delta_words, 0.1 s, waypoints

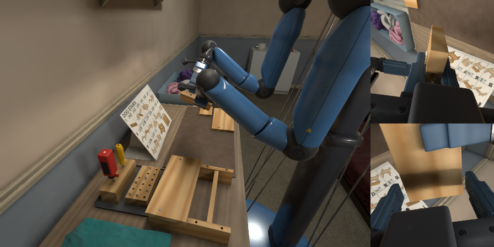R 24 311 782, -39 68 -62, -1 -67 -74, 94. L 72 342 738, 1 67 74, -39 69 -61, 22. Base. Camera 681, 0 52 85, 100 0 0

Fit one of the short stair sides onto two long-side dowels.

R right 4 up 7 away 23 tipaway 0 L right 16 up 5 near 20 tipnear 3 ccw 3 tipleft 3 close 22 B500500500
